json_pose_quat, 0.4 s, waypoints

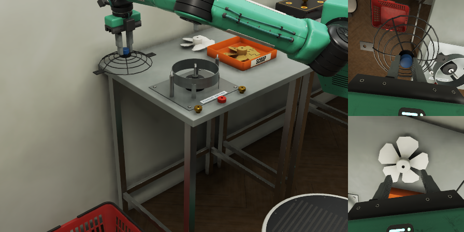R 780 -155 93, 0 0 -100, 19 -98 0, 66. L 702 401 187, -1 0 -100, -22 -97 1, 27. Base. Camera -287 1439 789, 52 -68 -52, -80 -60 0
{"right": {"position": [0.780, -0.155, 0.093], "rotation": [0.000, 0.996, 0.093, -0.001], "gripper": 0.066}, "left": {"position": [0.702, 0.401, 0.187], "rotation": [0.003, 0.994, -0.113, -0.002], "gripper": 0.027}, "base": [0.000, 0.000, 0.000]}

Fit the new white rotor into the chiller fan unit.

{"right": {"position": [0.785, -0.147, 0.034]}, "left": {"position": [0.701, 0.401, 0.188], "rotation": [0.002, 0.994, -0.112, -0.003], "gripper": 0.000}}
